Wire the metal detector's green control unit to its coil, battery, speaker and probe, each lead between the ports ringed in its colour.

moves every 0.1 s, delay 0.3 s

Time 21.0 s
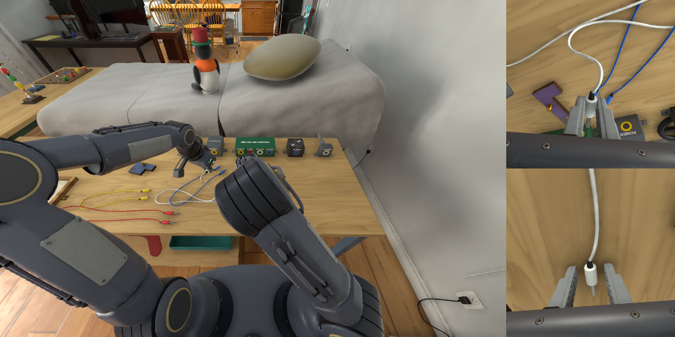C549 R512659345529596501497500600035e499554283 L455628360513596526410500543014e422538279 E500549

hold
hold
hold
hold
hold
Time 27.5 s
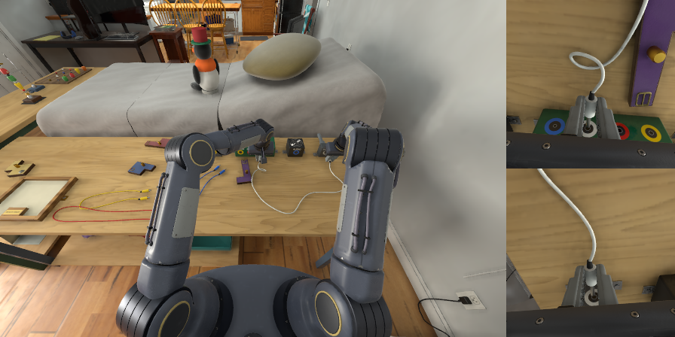C549 R594652396500596529400500501014e562561315 L508651397500596528400500501014e461569322 E500549

R499499511 L499499511
R500498512 L499499513
R500499513 L500499513501500500500
R500499513502500500500 L500499513502500499500
R500499513 L499499513503500499500
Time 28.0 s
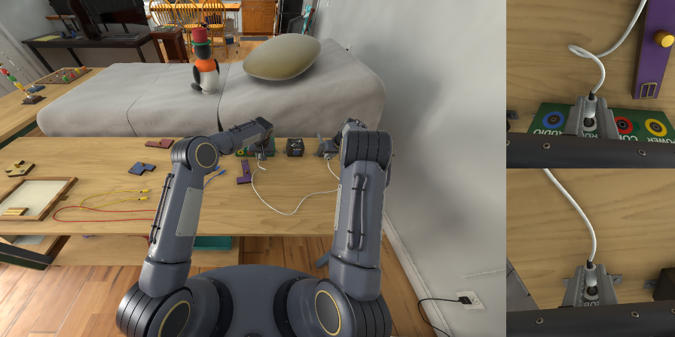C549 R594652401500596528400500501014e562564319 L508652402500596527400500501014e463573325 E500549

R500499516504500500500 L499499516
R500499516 L499499515504500500500
L499499510
R500498509503501499500
hold
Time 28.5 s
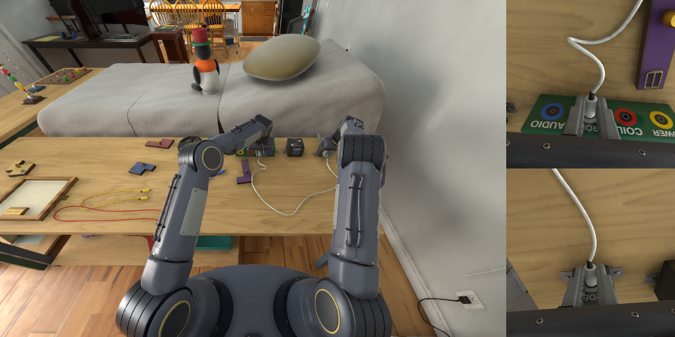C548 R594652406499596529400499501014e563569322 L508652407500596527400500501014e465578328 E500549

hold
R500499504502500500500 L499499504502500500500
R500499499500500500522 L499499499500500500522
R499499498 L499499498
Le496500501
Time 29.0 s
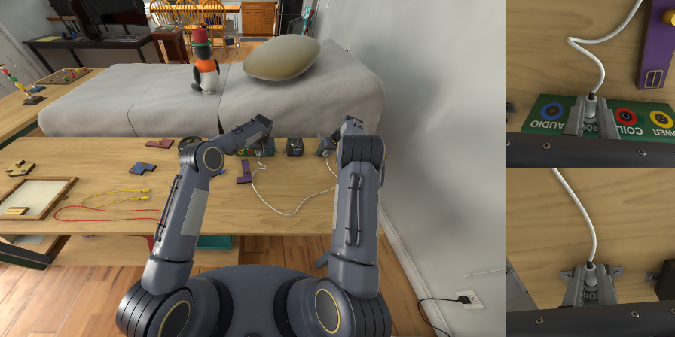C548 R595652406499596528400499501014e563570323 L508652407500596528400499501014e466579328 E500549

hold
hold
hold
hold
hold
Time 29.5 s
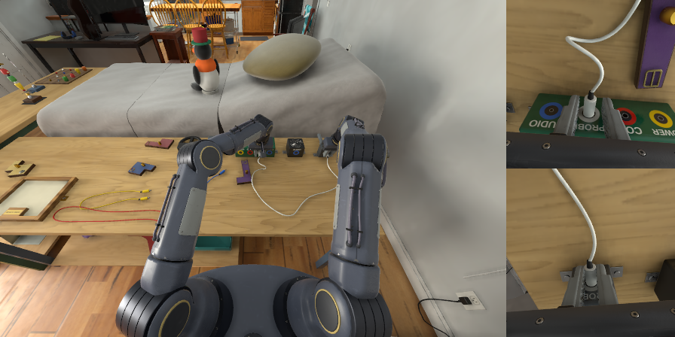C549 R594652405499596528400499501014e563569321 L508652406500596528400499501035e464578327 E500549

R500497498 L500497498
R500487496 L500486496
R499475493 L498472493
R492461491500501500500 L489458489500503500500
R483456489500503500500 L478455487500508500500
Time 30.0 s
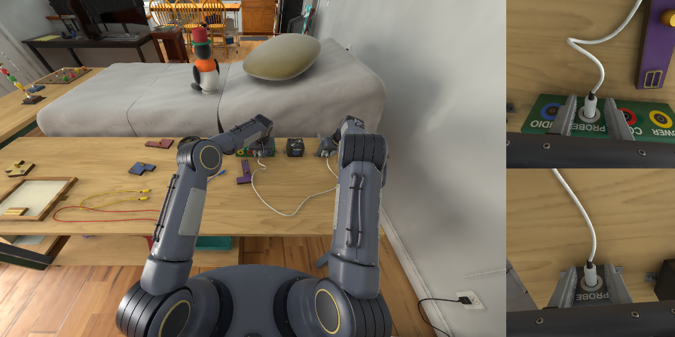C549 R594652405499596528400499501036e563568321 L508651405500596528400499501036e464578327 E500549

R467462489500507500500 L461466486500515499500
R454478488500510500500e465480486 L449484486500520499500
R446489489500511499500e459485487 L442495486500523500500
R444493489500511499500e459488487 L440498485500524500500
R443496488500511500500e460491487 L440502484500524500500
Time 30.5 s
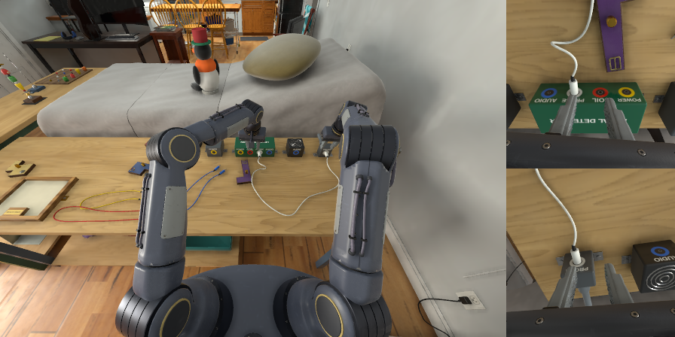C549 R585634400501596528400499508036e557557314 L497634400504596528401500516036e453565321 E500549

R444497488500511500500 L442507484500522499500
R444497488500512500500 L447517485500519499500
R444496488500512500500 L454525488500516500500
R444496488500512500500 L467526491500512500500
R443497488500511500500 L479521494500507500500e482511500
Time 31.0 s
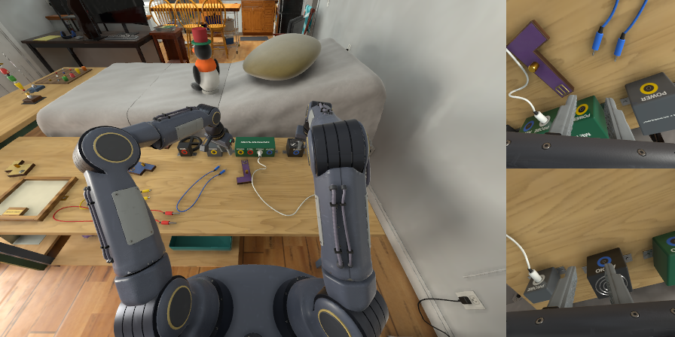C549 R556631395508596528404500528036e536551306 L467635393516596524416500554036e425559312 E500549

R445497488500511500500 L491511496e491508501
R444496488500512500500 L497504498
R444496488500512500500
R444496488500511500500e466516491
R447497489500511500500e469517493 L501499500
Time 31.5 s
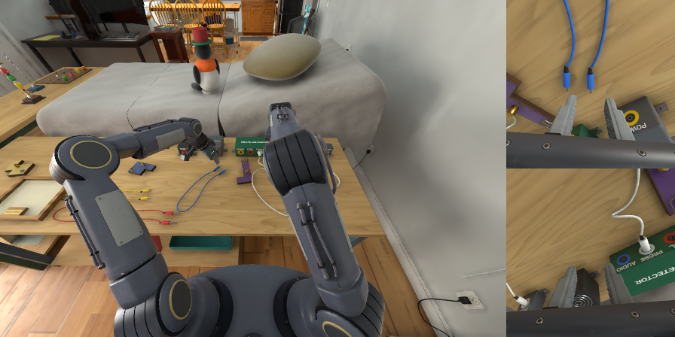C549 R527629389514596526412500548036e517551299 L454645390520596521425501566036e413562309 E500549

R451497489500510501500e475517495
R462497491500508501500e482514498
R474498494500505500500
R487498497500503500500
hold
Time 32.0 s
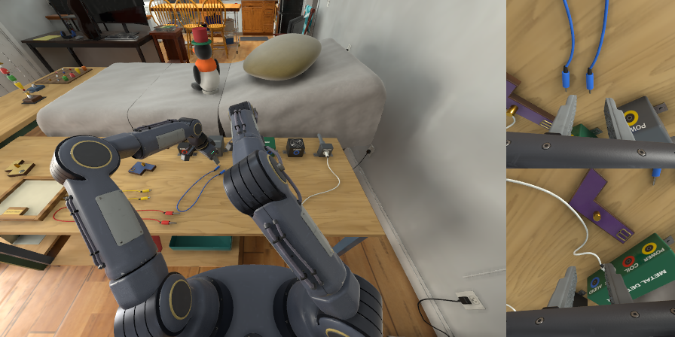C549 R499628384519596523423500564036e501559294 L454645390520596521425501566036e413562309 E500549

hold
hold
R501500499
hold
R502500499 L501499499
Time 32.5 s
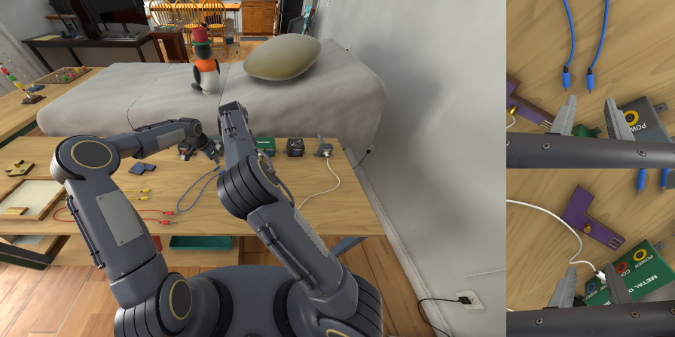C549 R494627383520596522426500567036e497562293 L454645390520596521425501566036e413563309 E500549

L502499499
R502500499
hold
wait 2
L501508499501497500500
L501517498501494500500
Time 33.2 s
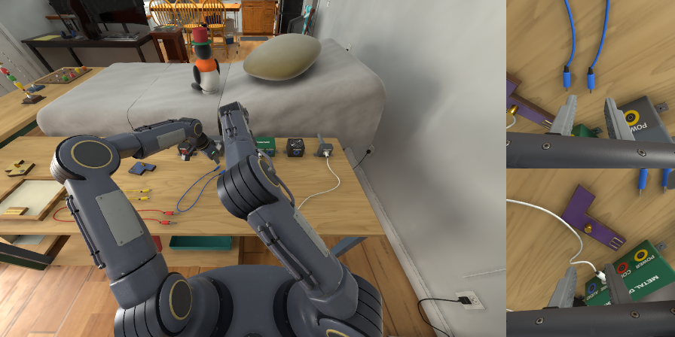C549 R494628383520596522426500567036e497562293 L454645390520596521425501566036e413563309 E500549

L501522497500494500500
L501520498500495501500
L501518499
L501515499501498500500
L501511499
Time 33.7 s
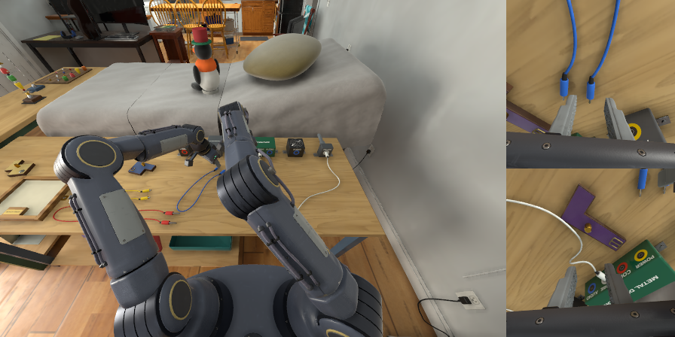C549 R494628383520596522426500567036e497562293 L454652389518596523421500561036e414563310 E500549

L501507499500500500500
L501503499
hold
hold
L500499499500500500464
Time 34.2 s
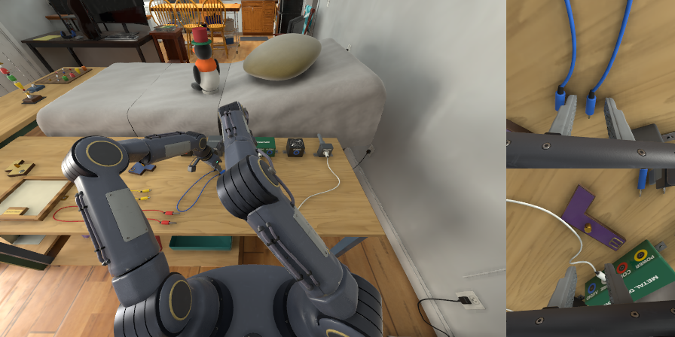C549 R494628383520596522426500567036e497562293 L454659389517596524419500559036e414566313 E500549

hold
hold
hold
hold
hold
hold
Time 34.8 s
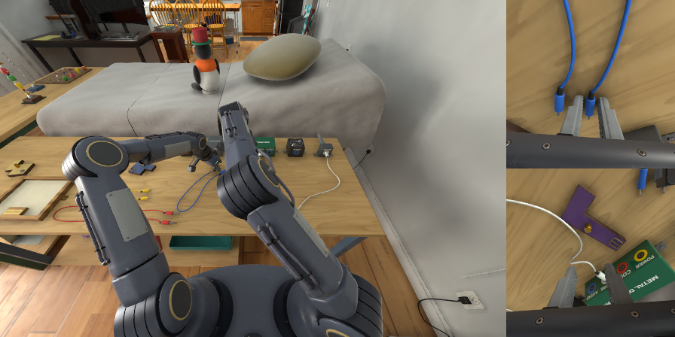C549 R494628383520596522426500567036e497562293 L454659389517596524419500559013e414566313 E500549

hold
L500488499
L498477499500498500500
L489465500501494500500
R499500499 L477461501500489500500
R489505499 L464463501500484500500
R477512499 L455469501500480500500
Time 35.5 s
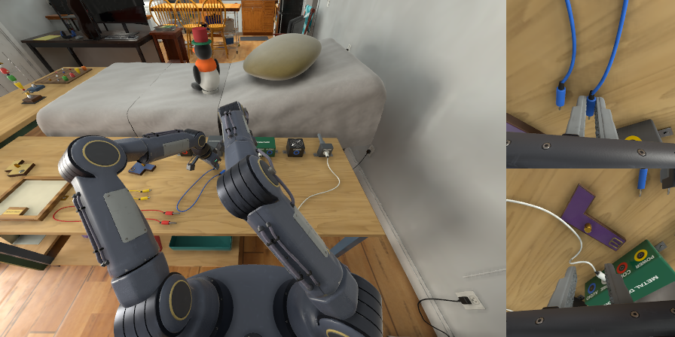C549 R494628383520596522426500567036e497562293 L454655389517596524419500558011e414564311 E500549

R463520499 L451473501500479500500
R453525499 L450473502500478500500
R449527498 L454475501500479501500e494495490
R451526498 L458477501500481501500e495497492
R462520499 L468482500500486500500
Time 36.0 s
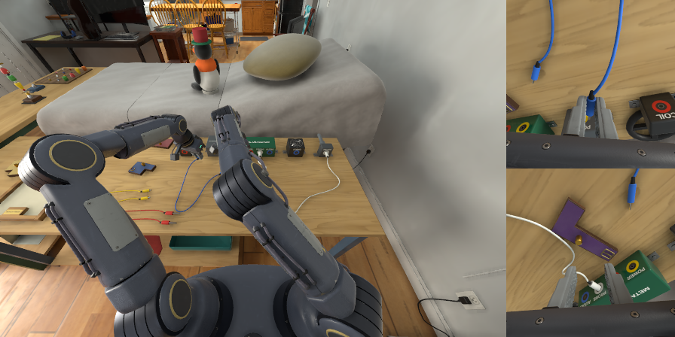C549 R485633383520596522426500567036e494567295 L435638390510595528405500532011e412556302 E500549

R473514499 L478487500500490500500
R487506499 L489493499500494501500
R496502499 L497497499
hold
R501499499
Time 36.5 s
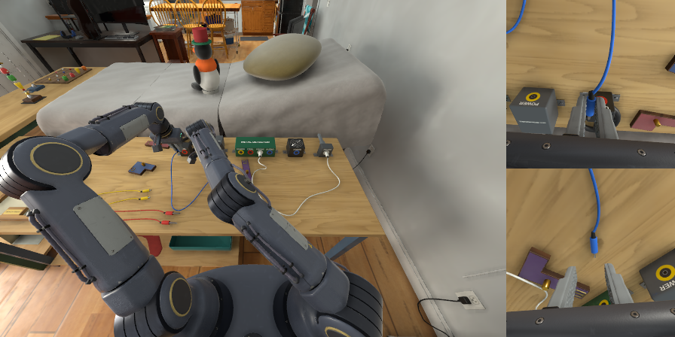C549 R463645383520596522426501567036e488583300 L415628391501596529400500503011e410554297 E500549

hold
hold
R501498499
hold
R501498499
hold
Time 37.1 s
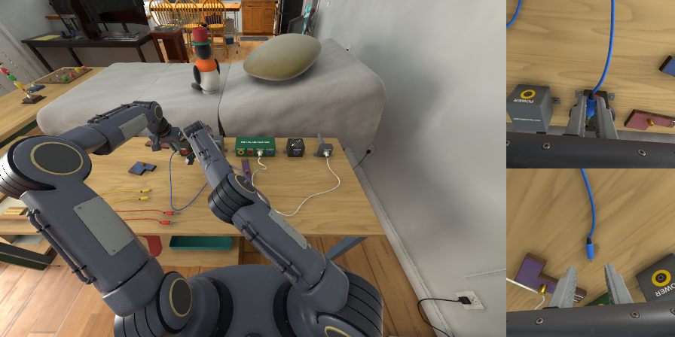C549 R462645383520596522426500567036e488584301 L414627391500596529400499501011e410553297 E500549

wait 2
R502508500
R502517500
R502523499
R500521499
R500519499
R501516499
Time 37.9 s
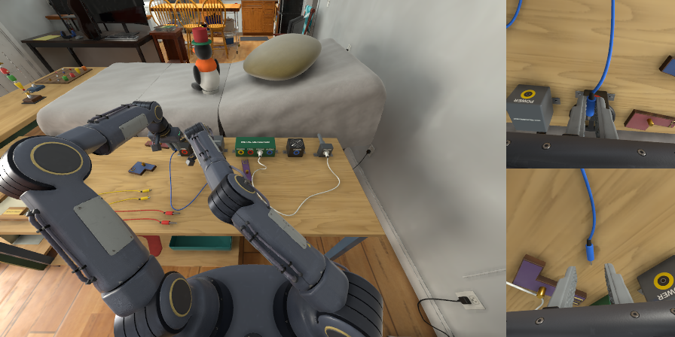C549 R462648383520596521426500567036e488585301 L414627391500596529400500501011e410554297 E500549

R502511499
R501507499
hold
hold
hold
